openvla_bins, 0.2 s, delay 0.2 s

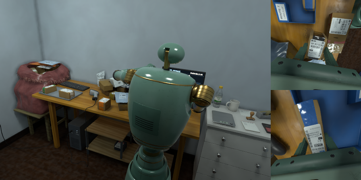R 329 183 1578, -6 92 38, 35 -33 87, 52. L 118 11 1557, -7 92 38, -53 29 -80, 52. Base. Camera 786, 6 -93 -37

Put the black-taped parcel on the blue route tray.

128 128 128 129 128 128 156 128 128 128 128 128 128 85 128 128 128
